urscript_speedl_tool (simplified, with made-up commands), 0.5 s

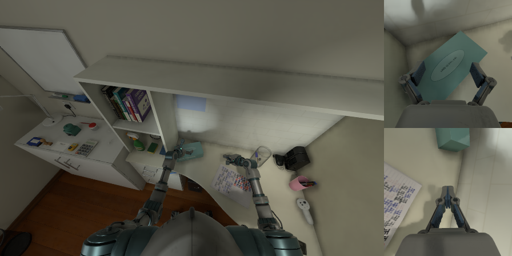R 256 901 467, -48 65 59, -6 -70 71, 0. L -42 912 547, 44 61 66, 84 -2 -55, 96. Base. Head 0 50. Camera 1029, 0 77 64, 100 0 0

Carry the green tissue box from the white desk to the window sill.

right: speedl(in_tool([0.001, 0.001, -0.001, 0.00, 0.00, 0.00]), a=5)
right: rq_move(255)
left: speedl(in_tool([-0.012, 0.004, 0.068, 0.00, 0.00, 0.00]), a=5)
left: rq_move(0)
set_base([0.000, 0.000, 0.000])
set_head([0.00, 0.00])
